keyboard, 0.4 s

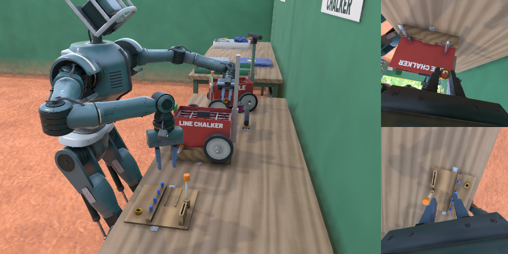R -76 517 926, 4 100 -7, -96 2 -26, 38. L 185 506 1591, -17 59 -79, 98 -1 -21, 23. Base. Camera 1459, 0 38 92, 100 0 0

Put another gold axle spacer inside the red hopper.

L> d1 f85 s2 k1 q1 x23
